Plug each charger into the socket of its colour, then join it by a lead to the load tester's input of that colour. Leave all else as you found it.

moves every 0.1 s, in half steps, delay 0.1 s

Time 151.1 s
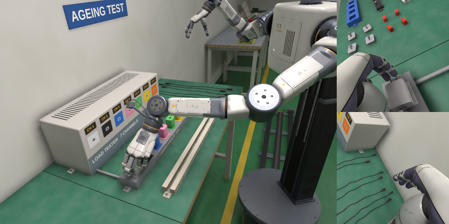C528 R539563599500600500401500484096t515488623i521606624m504606625r487607622l472604602e618570627 L462631405476597510542500591060t515491625i524416626m506415625r490460566l478460559e566580407

L500440500492510497500t500498500i500501500m500501500r499500500l500500501
L500456503485520493500t501492499i500505499m500505499r500500499l500500499
L498474503481526492500t500501500i500501500m500501500r500500501l501500501
L496488505478530493500
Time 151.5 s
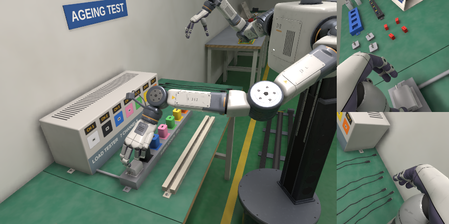C528 R539563599500600500401500484096t515488623i521606624m504606625r487607622l472604602e618570627 L462622405479597507547504588053t515486625i524418625m506418625r490460566l478460559e566576404

L499500504476532492500
L499500504476532492500
L500500503476532492500
L500498503476532492500
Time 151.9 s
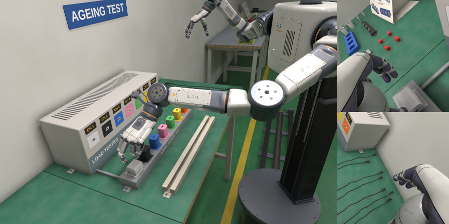C528 R539563599500600500401500484096t515488623i521606624m504606625r487607622l472604602e618570627 L462621405485599496565513575053t515487625i524419626m506419625r490460566l479461560e566576402

L500498503476532492500
L499498504477532490500
L499500504477532490500
L499500504476532492500
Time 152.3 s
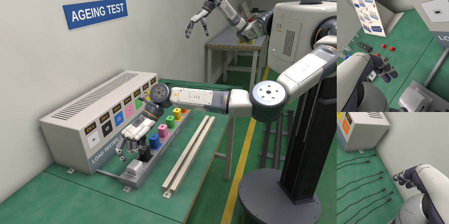C528 R539563599500600500401500484096t515488623i521606624m504606625r487607622l472604602e618570627 L462620405489598483580519556053t515487625i524419626m506419625r490460566l479460560e567575400

L499500504476532492500
L500500503476530492500e503490487
L501500506476530492500
L502500504476532492500
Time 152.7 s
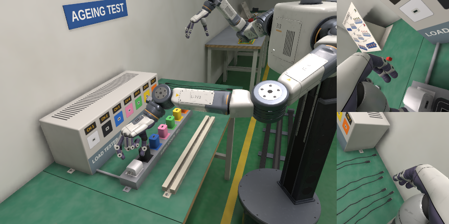C528 R539563599500600500401500484096t515488623i521606624m504606625r487607622l472604602e618570627 L462620405489595469591521534053t515487625i524419626m506419625r490460566l479460560e568574398

L502502504477532490500
L500500503476532492500
L500500503476532492500
L500500503476532492500
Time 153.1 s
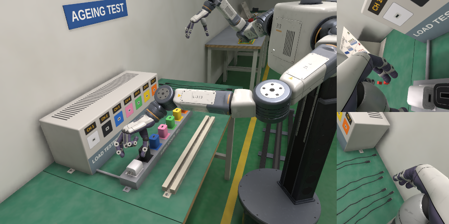C528 R539563599500600500401500484096t515488623i521606624m504606625r487607622l472604602e618570627 L462620406487589457598519510053t515487625i524419626m506419625r490460566l479460560e568573396

L502500504477530490500
L502500504479530491500
L502502504478532493500
L503502502476532492500
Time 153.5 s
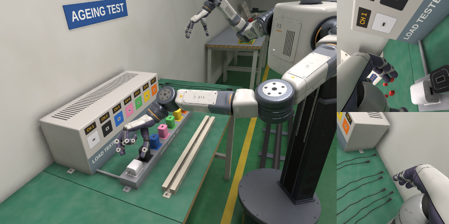C528 R539563599500600500401500484096t515488623i521606624m504606625r487607622l472604602e618570627 L462620406482582446598513487053t515487625i524419626m506419625r490460566l479460560e569572393

L502502501476532492500e501482486
L502504501479530491500
L502518501483522492500
L502532501489514494500
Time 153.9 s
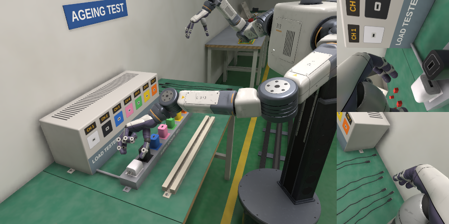C528 R539563599500600500401500484096t515488623i521606624m504606625r487607622l472604602e618570627 L462620406474574439594504465053t515487625i524419626m506419625r490460566l479460560e570569391

L502528501494508498500
hold
hold
hold
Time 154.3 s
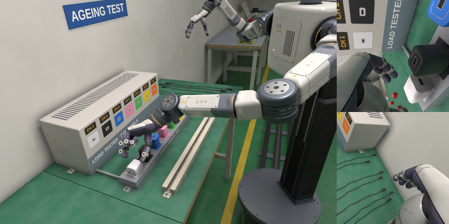C528 R539563599500600500401500484096t515488623i521606624m504606625r487607622l472604602e618570627 L462624406471572436591500458053t515487625i524419626m506419625r490460566l479460560e570570391

L503516502502504501500
L505534504502506501500
L505544504503506500500
L502542501
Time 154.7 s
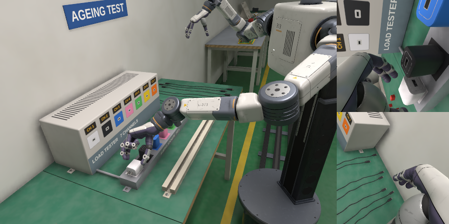C528 R539563599500600500401500484096t515488623i521606624m504606625r487607622l472604602e618570627 L463628407469572438590500456053t515487625i524419626m506419625r490460566l479460560e571572391

L500532500
L500524500
L500514500
hold
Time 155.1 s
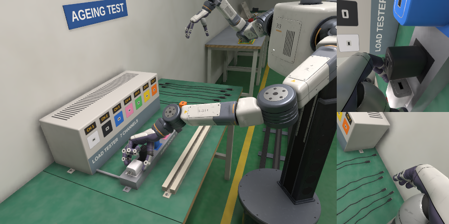C528 R539563599500600500401500484096t515488623i521606624m504606625r487607622l472604602e618570627 L463634407469573439589500455053t515487625i524419626m506419625r490460566l479460560e572575392

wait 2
Lt500495500i500505500m500505500
hold
Li500505500m500505500
Lt500496500i500505500m500505500
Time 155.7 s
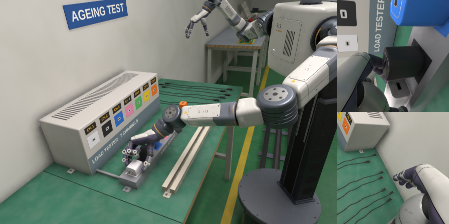C528 R539563599500600500401500484096t515488623i521606624m504606625r487607622l472604602e618570627 L463635407469573439589500455047t515484625i524423626m506422625r490460566l479460560e572575392

Lt500496500i500506500m500505500
Lt500496500i500506500m500505500
Lt500495500i500506500m500505500
Lt500498500i500501500m500501500
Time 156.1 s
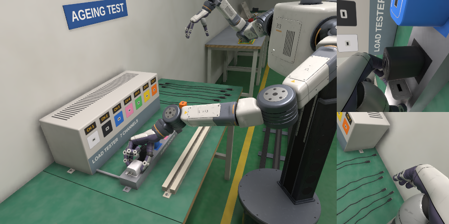C528 R539563599500600500401500484096t515488623i521606624m504606625r487607622l472604602e618570627 L463635407469573439589500455038t515481625i524428626m506428625r490460566l479460560e572575392

Lt501486497i499506498m500505498r500500498l500500499
Lt502474493i498511497m500510496r500500497l500500497
Lt503467489i498516495m500514494
Lr500500497
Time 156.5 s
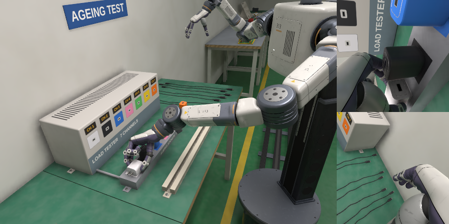C528 R539563599500600500401500484096t515488623i521606624m504606625r487607622l472604602e618570627 L463635407469573439589500455034t515479624i524429625m506429625r490460564l479460558e572575392

Lt502469490i498518496m499516495r500500497l501500498
Ll501500498
Lr500500497l501499498
Li498517495r500500497l500500498
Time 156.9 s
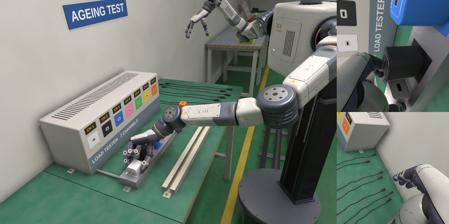C528 R539563599500600500401500484096t515488623i521606624m504606625r487607622l472604602e618570627 L463635407469573439589500455034t515478624i523430626m506429625r490460561l479460555e572575392

hold
Lr500499497l500500498
L499488502
L500470500
L500450500503498502500r499499499l500499499
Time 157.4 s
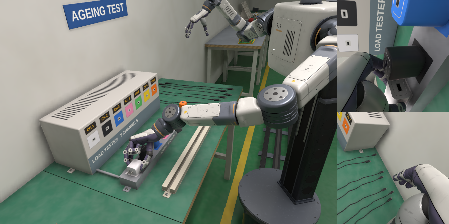C528 R539563599500600500401500484096t515488623i521606624m504606625r487607622l472604602e618570627 L463633407469573439589500455034t515478624i523430626m506429625r490459557l479460552e572575392

L501436498509492505500
L500444497518486506500
L498466496525480507500r500499499l500499499e503490490
L498488496528476509500
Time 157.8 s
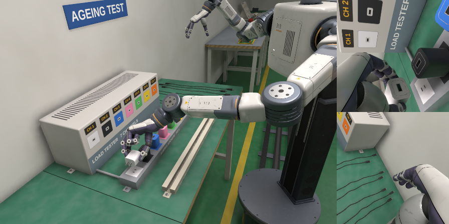C528 R539563599500600500401500484096t515488623i521606624m504606625r487607622l472604602e618570627 L463623407470576443592507461034t515478624i523430626m505429625r490458557l478459552e572572389

L498496496531474512500
L501498496531476512500
L499498494534476512500
L499498494531476512500
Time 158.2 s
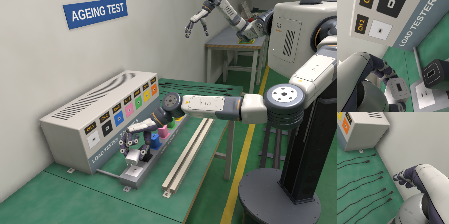C528 R539563599500600500401500484096t515488623i521606624m504606625r487607622l472604602e618570627 L463622406473585455596520480034t515478624i523430626m505429625r490458556l478458551e574573388

L499498494531476512500
L501498496531476512500
L499498494533474510500
L501498496533474510500
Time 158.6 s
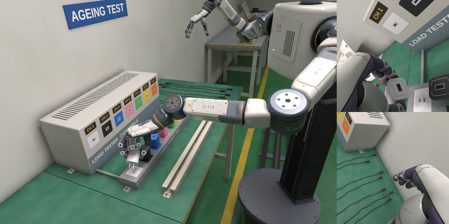C528 R539563599500600500401500484096t515488623i521606624m504606625r487607622l472604602e618570627 L463622406472591470595530501034t515478624i523430626m505429625r490458556l478458551e576577387

L500498497531476512500
L501500496531476512500e510512497
L501500496531476512500
L501498496531476512500
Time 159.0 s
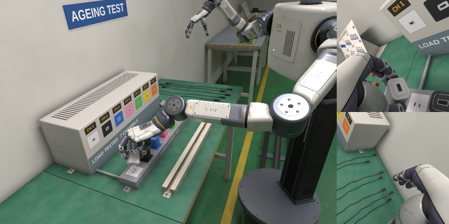C528 R539563599500600500401500484096t515488623i521606624m504606625r487607622l472604602e618570627 L463622406469594486591534525034t515478624i523430626m505429625r490458556l478458551e578580388

L501500496531476512500
L501500496533474510500
L501500496533474510500
L501498496531476512500
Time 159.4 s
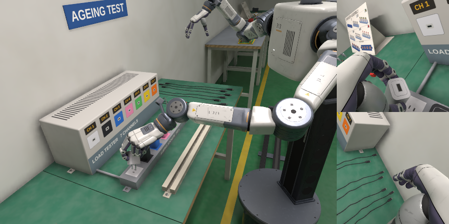C528 R539563599500600500401500484096t515488623i521606624m504606625r487607622l472604602e618570627 L463622405463593500582533547034t515478624i523430626m505429625r490458556l478458551e580584388

L502500494531476512500
L502500494531476512500
L502502497533474510500
L502502497533474510500
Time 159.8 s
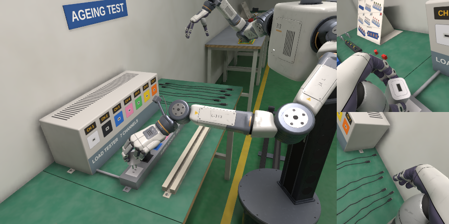C528 R539563599500600500401500484096t515488623i521606624m504606625r487607622l472604602e618570627 L463622405454588513570527566034t515478624i523430626m505429625r490458556l478458551e582588389

L502502497531474512500e508516506
L502502497531476512500
L501500496531476512500
L502502497533476510500
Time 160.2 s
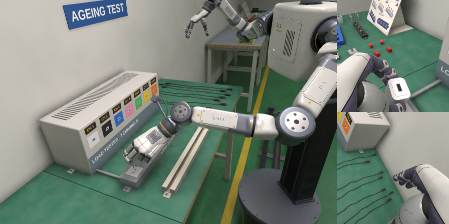C528 R539563599500600500401500484096t515488623i521606624m504606625r487607622l472604602e618570627 L463622405445580523556515581034t515478624i523430626m505429625r490458556l478458551e583592391

L501506498531476512500
L501516498525480510500
L500532500516488505500
L501534498508494503500
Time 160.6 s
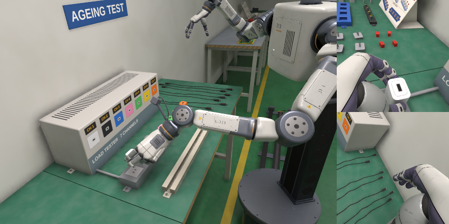C528 R539563599500600500401500484096t515488623i521606624m504606625r487607622l472604602e618570627 L463623404436571529543502590034t515478624i523430626m505429625r490458556l478458551e585596393

hold
hold
L500498500500500500500
hold
L500502500
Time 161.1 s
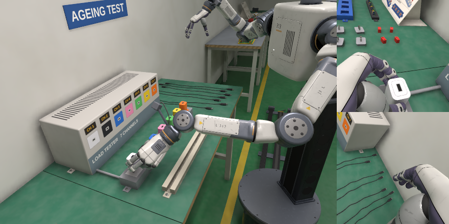C528 R539563599500600500401500484096t515488623i521606624m504606625r487607622l472604602e618570627 L463627404434570529541500591034t515478624i523430626m505429625r490458556l478458551e586598395

L496506499502498501500
L494512498
L496514499
L498512499t501469490i499517495m500515494r500499500
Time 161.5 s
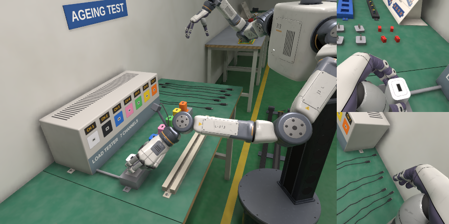C528 R539563599500600500401500484096t515488623i521606624m504606625r487607622l472604602e618570627 L462628404434569529541500591034t515479624i523430626m505429625r490458556l478458551e586598396

L501510498
hold
hold
hold
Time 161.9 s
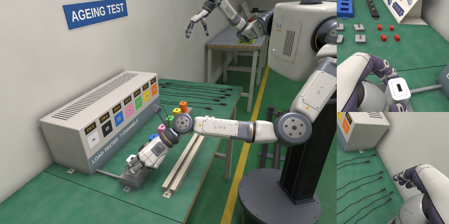C528 R539563599500600500401500484096t515488623i521606624m504606625r487607622l472604602e618570627 L462629404434569530541500591034t515479624i524430626m506430625r490457556l478458551e586599396

L498510499
L498516499
L500522497
L501526498
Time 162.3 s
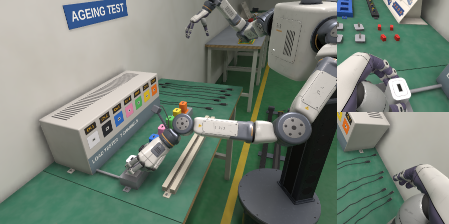C528 R539563599500600500401500484096t515488623i521606624m504606625r487607622l472604602e618570627 L462630404434569529541500591034t515479624i524430625m506430625r490457556l478458551e586599397

hold
L501518498
hold
hold
L501508498t500483496i499508498m500507498
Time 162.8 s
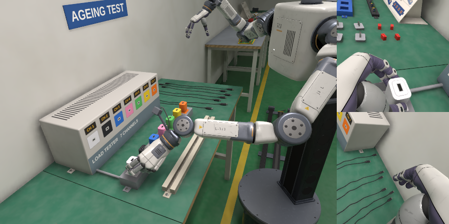C528 R539563599500600500401500484096t515488623i521606624m504606625r487607622l472604602e618570627 L462631404433568530541500591034t516479625i524430625m506430625r490457556l478458551e586599397

L501502498t499500500i500501500m500501500
L501500498t500502500i500498500m500498500
L501496498t500504500i500496500m500496500
L500482500498502496500t500508500i500489500m500489500r500501502l500501501e494486488
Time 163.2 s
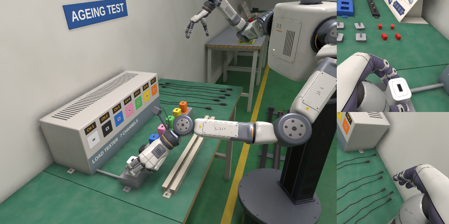C528 R539563599500600500401500484096t515488623i521606624m504606625r487607622l472604602e618570627 L462631404434569529540500591037t516482625i525429626m506429625r490457556l478458551e586599397

L500466500493506492500t499509500i499489500m500490500r500500504l500500503
L497460500487510485500t499505500i499493500m500494500r500501505l501502504
L496466502483514476500t499501500r500501503l501502506
L494470501481514472500t500498500r500503504
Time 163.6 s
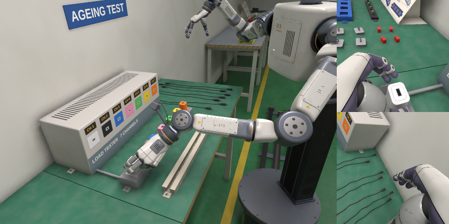C528 R539563599500600500401500484096t515488623i521606624m504606625r487607622l472604602e618570627 L463626404438573528543502590056t515490625i524418626m506419625r490457560l478459554e584596394

L496474502483514474500r500502503l500500503
L496478502486512479500r500502503l500500502
L499482502488510483500r500500502
L499490502r500500502
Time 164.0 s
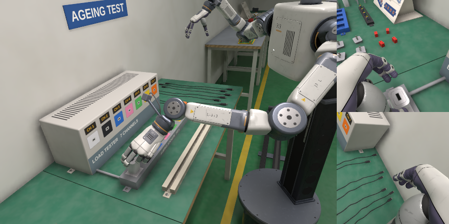C528 R539563599500600500401500484096t515488623i521606624m504606625r487607622l472604602e618570627 L462622404454586524552504585054t515488625i524418626m506419625r490460564l479460558e579589394

Ll500500501
hold
hold
L500500500495504496500t500494500i500506500m500506500
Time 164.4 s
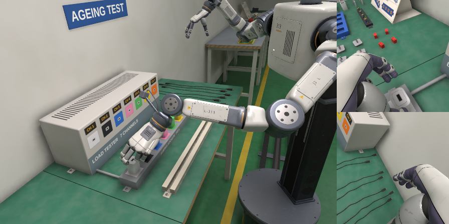C528 R539563599500600500401500484096t515488623i521606624m504606625r487607622l472604602e618570627 L462620404458588523554504584054t515488625i524418626m506419625r490460566l478461560e577587394

L497500500492506491500t500488500i500512500m500512500
L496500502491508485500i500512500m500512500
L495500503488508483500t500489500i500513500m500512500
L498500503488510480500t500489500i500513500m500512500
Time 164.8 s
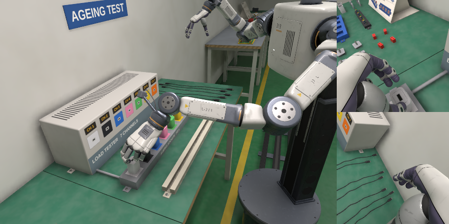C528 R539563599500600500401500484096t515488623i521606624m504606625r487607622l472604602e618570627 L462621404465592520558504581032t515477625i524430626m506430625r490460566l478461560e575585395

L498498503485512480500t500489500i500506500m500507500
L498500503486512479500t500495500i500506500m500505500
L496500502484512478500t500497500m500501500
L496502505484512478500t500491497i499508498m500505498r500499499l501500499
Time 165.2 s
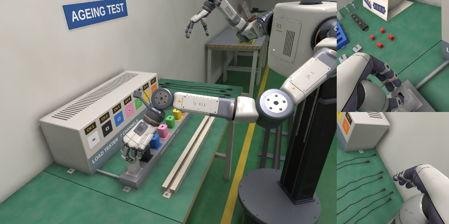C528 R539563599500600500401500484096t515488623i521606624m504606625r487607622l472604602e618570627 L462621404480597513564503576013t516467625i524439626m506439625r490460566l478461560e571581399

L496502505485512480500t500498499i500502499m500501500r500500501l501500500
L496500505486510482500m500501500r500500501
L496500502488508483500
L498500503490508487500
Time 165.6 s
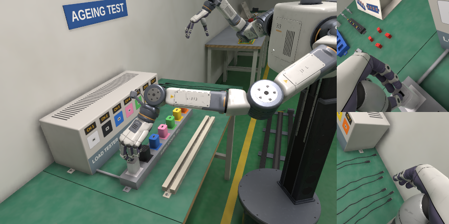C528 R539563599500600500401500484096t515488623i521606624m504606625r487607622l472604602e618570627 L462621405494600504570502571007t515464624i524443625m506441625r490460566l479461560e566576404

L499502502493506489500
L500510500495504493500
L500518500
L500524500
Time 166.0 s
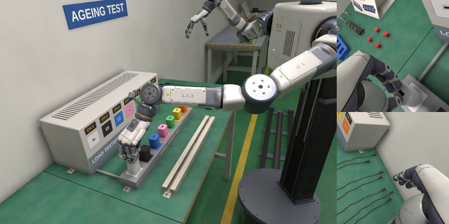C528 R539563599500600500401500484096t515488623i521606624m504606625r487607622l472604602e618570627 L462622405500600500573500568008t515465624i524442625m506441625r490460566l479461560e563573408

L500524500
L500528500t500499500
L501536498t501492498i499503499m500504499r500499498l500500499
L500544497t501483495i499507498m499507497r500500497l500500497
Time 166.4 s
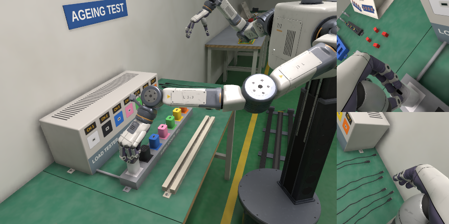C528 R540563599500600500401500484096t515488623i521606624m504606625r487607622l472604602e618570627 L462624405499600499573501568008t515465624i524443625m506442625r490460566l479461560e563573409

L500546497t502479492i498509497m499509496
L501542496t503485494r500500497
Lt502493497i499502499m500502499r500500497l501500498
L504540495t502497499i500500501m500501500l501499498
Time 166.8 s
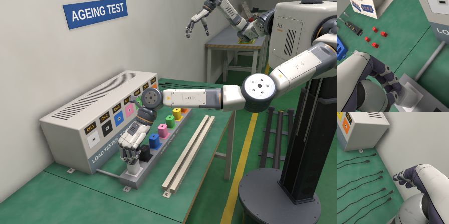C528 R540563599500600500401500484096t515488623i521606624m504606625r487607622l472604602e618570627 L461626405498600499573502568000t514455621i522449622m506448622r490460563l479461557e562574410

Lt502499500i501498502m500499501r500500497l501499498
Lt502500501i501497502m500498501r500500497l500500498
L505526497t501502501i501496502m500497501l500500498
L505500497t501504502i501495502m501497502r499499498l500500498
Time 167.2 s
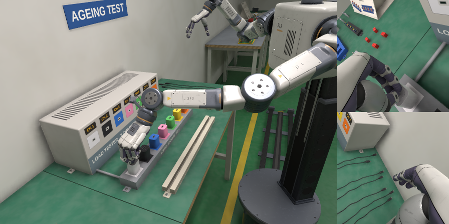C528 R540563599500600500401500484096t515488623i521606624m504606625r487607622l472604602e618570627 L461626405498600499573502568000t515456621i523449622m506447623r491460559l479460554e562574411

L507470495t501506502i501495502m501497502r499498499l500499499e503488477
L511438493r499498501l500500501
L520408490t500506502i500497501m500497501r500501507l500501506
L537396486r500501507
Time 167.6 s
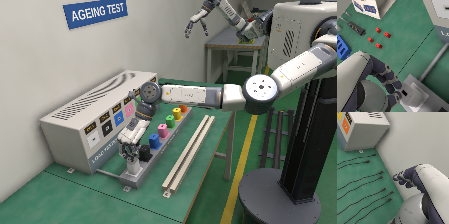C528 R538563598500600500401500484096t515488623i521606624m504606625r487607622l472604602e618570627 L462619404500600499573500568002t515461623i524444624m506444625r490459559l479460553e563572407

L546396480i500498501
L548398477r500500502l500500502
L550400475r500500501
L548398477e518466451
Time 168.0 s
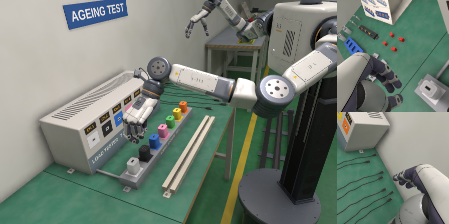C528 R539563599500600500401500484096t515488623i521606624m504606625r487607622l472604602e618570627 L471598401500600499573501568008t515464624i524442626m506442625r490460565l478461559e567569396

L544408479
L535426484
L523454490
L511478496
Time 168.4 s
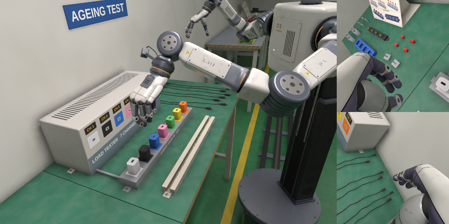C528 R539563599500600500401500484096t515488623i521606624m504606625r487607622l472604602e618570627 L479582397500600499573501568008t515465624i524442626m506442625r490460566l478461559e571564387

hold
hold
hold
R500496500 L500496500
R500482500e498484499 L500482500e500480500
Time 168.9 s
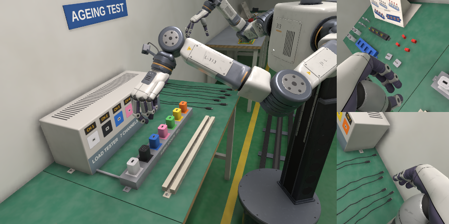C528 R539563599500600500401500484096t515488623i521606624m504606625r487607622l472604602e618570627 L480580397500600500573500568008t515465624i524442626m506442625r490460566l478461559e571563386

R500466500e500466500 L498466499e500462500
R500456500e501456498 L500456500e500452500
R503462500e503460500 L500464500e500460500
R500474500e501474498 L500476500e498474499
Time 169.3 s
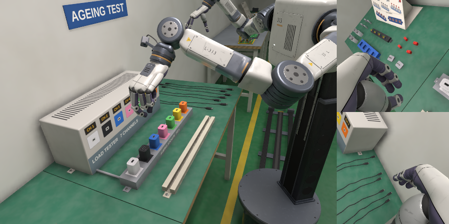C528 R539556599500600500401500484096t515488623i521606624m504606625r487607622l472604602e618564627 L480573397500600500573500568008t515465624i524442626m506442625r490460566l478461559e571557386

hold
hold
hold
hold
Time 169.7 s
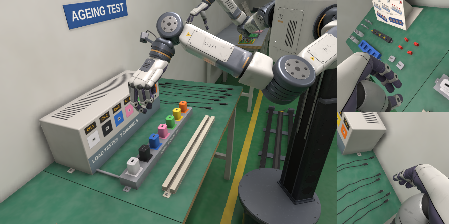C528 R539554599500600500401500484096t515488623i521606624m504606625r487607622l472604602e618561627 L480572397500600500573500568008t515465624i524442626m506442625r490460566l478461559e571554386

L502498501
B498497497
B493490487
B487480475
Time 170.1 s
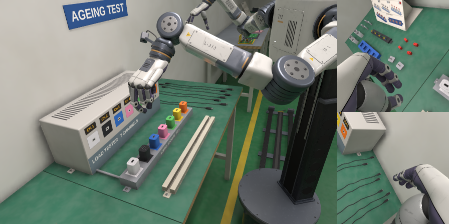C528 R540554600500600500401500485096t515488623i521606624m504606625r487607622l472604602e619561628 L480572398500600500574500568008t515465624i524442626m506442625r490460566l478461559e571554387

B480469462
B474460452
B472452444
B472446438
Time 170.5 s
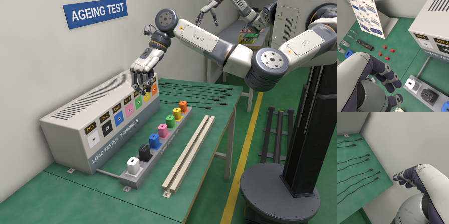C528 R561554628500600500400500497096t515488623i521606624m504606625r487607622l472604602e639561643 L476572435500600500581500558008t515465624i524442626m506442625r490460566l478461559e566554408

B473442435
B475441435
B478442437
B484446442
